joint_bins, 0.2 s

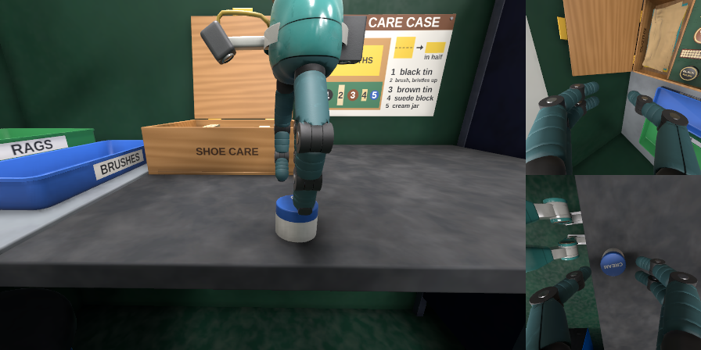R joints 136 52 -92 124 104 -74 98, 379 -33 59, -1 0 -100, 100 -1 -1, 63, tips 0 -40 145, 12 39 147, -12 39 147. L joints 140 65 -62 89 -108 91 -128, 657 170 414, 77 -1 -64, -64 -1 -77, 40, tips 0 29 146, 12 -28 147, -12 -28 147. Torso joints 327. Base. Head 0 17. Camera 182 0 123, 96 0 -29, 0 -100 0

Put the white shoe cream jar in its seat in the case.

126 127 127 128 125 129 129 122 128 127 128 128 128 128 128 128 128 128 128 128 128 128 128 128 81 128 128 128 128 128 128 128 128 128 128 128 128 128 128 128
